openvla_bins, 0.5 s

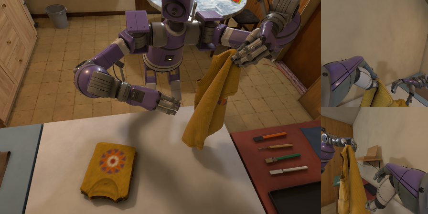R 25 -18 649, 68 21 71, 67 23 -71, 66, tips 15 6 124, 21 87 125, 4 87 125, -12 87 121. L 222 -145 565, -75 56 35, 0 -53 85, 0, tips 16 -40 125, 22 -52 126, 6 -48 126, -12 -47 122. Base. Camera 1695, 5 -62 -79

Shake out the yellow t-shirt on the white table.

127 138 141 167 145 133 174 128 128 128 128 128 128 128 128 128 128 128 128 128 128 128 128 128 128 0 128 128 128 128 128 128 128 128 128 128 128 128 128 128 128
